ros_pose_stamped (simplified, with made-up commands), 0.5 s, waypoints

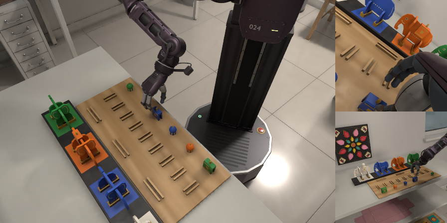R 386 -292 863, 10 8 -99, 82 -57 4, 36, tips 13 15 104, 20 63 105, 5 64 105, -8 34 56, -18 33 50. Base. Camera 909 -85 1536, -59 -19 -79, -29 96 -1
pose: {position: {x: 0.3861, y: -0.2920, z: 0.8630}, orientation: {x: -0.883, y: -0.466, z: -0.063, w: 0.009}}
gripper: {position: 0.0363}
thumb: {thumb_x: 0.0129, thumb_y: 0.0147, thumb_z: 0.1040}
index: {index_x: 0.0202, index_y: 0.0634, index_z: 0.1049}
middle: {middle_x: 0.0053, middle_y: 0.0638, middle_z: 0.1054}
ring: {ring_x: -0.0080, ring_y: 0.0342, ring_z: 0.0558}
little: {little_x: -0.0175, little_y: 0.0332, little_z: 0.0499}
base: {forward: 0.0000, left: 0.0000, turn_left: 0.000}

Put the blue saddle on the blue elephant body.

pose: {position: {x: 0.3858, y: -0.2911, z: 0.8596}, orientation: {x: -0.882, y: -0.466, z: -0.062, w: 0.011}}
gripper: {position: 0.0364}
thumb: {thumb_x: 0.0130, thumb_y: 0.0144, thumb_z: 0.1040}
index: {index_x: 0.0202, index_y: 0.0641, index_z: 0.1048}
middle: {middle_x: 0.0053, middle_y: 0.0639, middle_z: 0.1054}
little: {little_x: -0.0177, little_y: 0.0332, little_z: 0.0493}
